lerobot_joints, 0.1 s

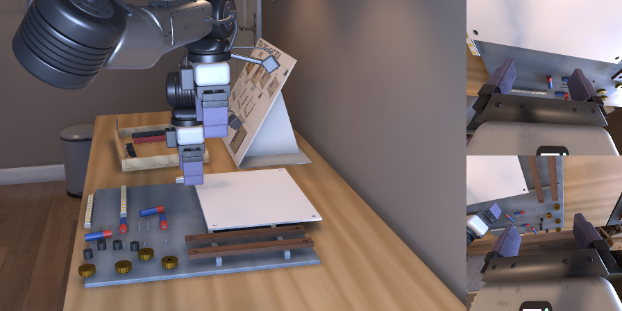R joints 9 63 -41 137 51 -90 59, 283 -291 250, 0 1 -100, 0 -100 -1, 94. L joints 50 6 -112 97 45 -73 106, 264 -59 84, 0 -2 -100, 0 -100 2, 94. Torso joints 640. Base. Camera 164 -1299 521, 14 94 -31, 99 -16 -3
{"right_j1.pos": 9.5, "right_j2.pos": 63.1, "right_j3.pos": -41.0, "right_j4.pos": 137.2, "right_j5.pos": 51.0, "right_j6.pos": -90.4, "right_j7.pos": 58.8, "right_grip.pos": 100, "left_j1.pos": 50.4, "left_j2.pos": 6.2, "left_j3.pos": -112.3, "left_j4.pos": 96.5, "left_j5.pos": 45.4, "left_j6.pos": -72.8, "left_j7.pos": 105.5, "left_grip.pos": 100, "t1.pos": 639.9, "forward.pos": 0.0, "left.pos": 0.0, "turn_left.pos": 0.0}

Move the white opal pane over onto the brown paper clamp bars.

{"right_j1.pos": 9.0, "right_j2.pos": 58.4, "right_j3.pos": -42.6, "right_j4.pos": 131.6, "right_j5.pos": 49.0, "right_j6.pos": -86.1, "right_j7.pos": 56.0, "right_grip.pos": 100, "left_j1.pos": 53.7, "left_j2.pos": 11.6, "left_j3.pos": -111.0, "left_j4.pos": 99.6, "left_j5.pos": 46.7, "left_j6.pos": -68.1, "left_j7.pos": 102.3, "left_grip.pos": 100, "t1.pos": 639.6, "forward.pos": 0.0, "left.pos": 0.0, "turn_left.pos": 0.0}
